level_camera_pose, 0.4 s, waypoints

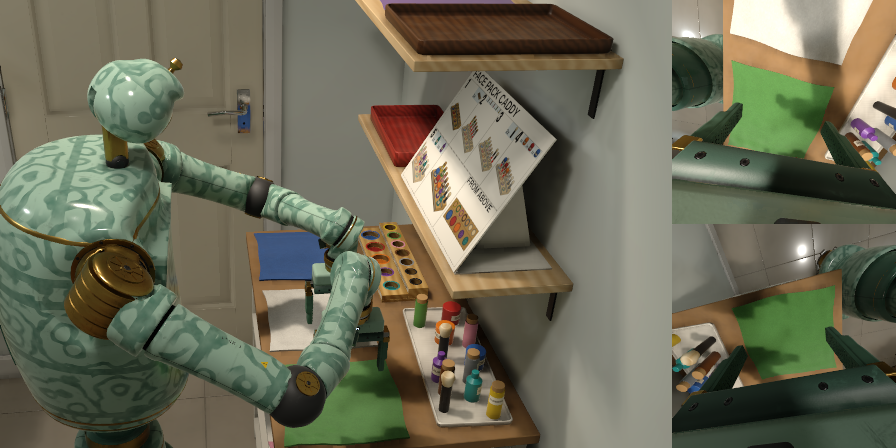R 65 952 1174, 0 100 2, -99 0 -16, 110. L 43 954 1340, 0 100 2, 99 0 16, 110. Base. Camera 1896, 2 48 88, 100 -4 0
R516738543500600502401500484110 L511738585500600502599500516110 B500500500

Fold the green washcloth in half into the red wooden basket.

R516746543500600502401500484102 L511746585500600502599500516099
